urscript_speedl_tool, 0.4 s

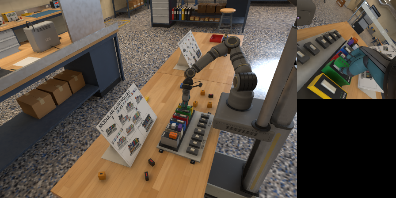R 184 772 928, 1 100 -5, -43 -4 -90, 14, tips 13 26 104, 18 53 105, 4 54 105. Base. Camera 889, -4 60 80, 100 7 0

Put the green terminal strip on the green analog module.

speedl(in_tool([-0.001, -0.002, 0.041, 0.00, 0.00, 0.01]), a=5)
rq_move(254)
set_thumb([0.000, 0.000, 0.000])
set_index([0.000, 0.000, 0.000])
set_middle([0.000, 0.000, 0.000])
set_base([0.000, 0.000, 0.000])
